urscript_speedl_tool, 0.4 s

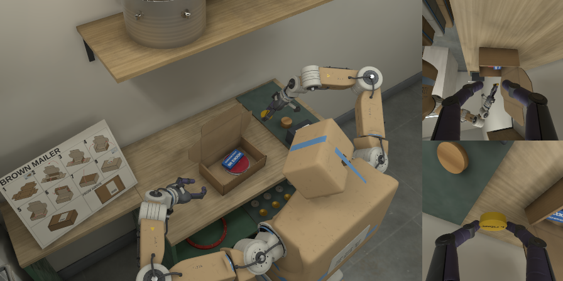R 245 1140 1159, -40 89 23, -41 4 -91, 43, tips 0 -30 146, 0 30 146. L -45 1124 772, 54 53 66, -77 1 63, 34, tips 0 26 146, 0 -25 147. Base. Camera 1269, 0 75 66, 100 0 0

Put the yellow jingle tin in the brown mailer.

speedl(in_tool([0.045, 0.209, -0.030, -0.38, 0.01, -0.59]), a=5) # right
rq_move(198) # right
set_thumb([0.000, 0.000, 0.000]) # right
set_index([0.000, 0.000, 0.000]) # right
speedl(in_tool([0.000, 0.000, 0.000, 0.00, 0.00, 0.00]), a=5) # left
rq_move(187) # left
set_thumb([0.000, 0.000, 0.000]) # left
set_index([0.000, 0.000, 0.000]) # left
set_base([0.000, 0.000, 0.000])
